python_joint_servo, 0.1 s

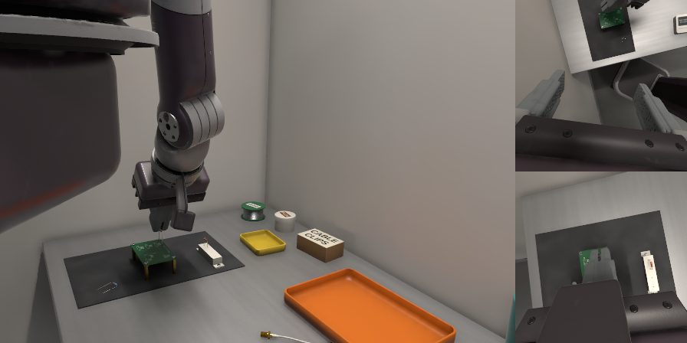R joints -4 20 86 58 123 26 -157, 464 -79 73, 45 40 -80, 65 -76 -1, 2. L joints 2 3 29 117 46 30 65, 388 118 288, 16 -36 -92, -95 -30 -5, 94. Torso joints 859. Camera -108 -331 314, 95 16 -25, 17 -98 3
right.servo_j([-0.067, 0.352, 1.502, 1.017, 2.155, 0.459, -2.740])
right.gripper.move(0.002)
left.servo_j([0.030, 0.046, 0.510, 2.036, 0.801, 0.530, 1.137])
left.gripper.move(0.094)
torso.move(0.859)

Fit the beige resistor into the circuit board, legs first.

right.servo_j([-0.082, 0.352, 1.509, 1.009, 2.169, 0.457, -2.741])
right.gripper.move(0.000)
